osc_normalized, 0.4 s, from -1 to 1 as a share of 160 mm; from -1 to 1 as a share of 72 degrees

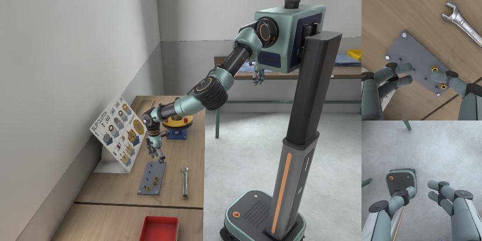R 363 -321 1040, 0 0 -100, 0 -100 0, 22, tips 0 -20 145, 12 19 146, -12 19 147. L 300 615 939, -1 0 -100, -99 15 1, 31, tips 0 25 129, 12 -23 131, -12 -23 130. Base. Camera -502 1142 1699, 66 -56 -50, -67 -74 -4

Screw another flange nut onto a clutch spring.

[0.000, 0.000, 0.000, 0.000, 0.000, 0.000, 0.65, 0.000, 0.000, 0.000, 0.000, 0.000, 0.000, 0.000, 0.000, 0.000, -0.319, 0.350, -0.183, 0.002, 0.002, 0.487, 0.50, 0.000, 0.000, 0.000, 0.000, 0.000, 0.000, 0.000, 0.000, 0.000, 0.000, 0.000, 0.000]
